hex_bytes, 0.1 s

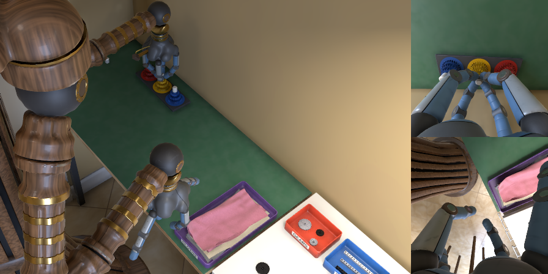R -73 1323 848, -3 100 4, 83 5 -55, 28, tips 0 -24 179, 146 0 157, 0 24 179, -146 0 158. L -128 1441 1575, 0 100 0, -100 0 8, 11, tips 0 14 178, 16 -1 178, 0 -16 178, -14 0 178. Base. Camera 2297, 2 75 66, 100 -3 0

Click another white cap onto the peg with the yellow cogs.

800800800800800800DB480080080080080080080080080080080080080080080A800800800FF3800800800800800800800800800800800800800800800
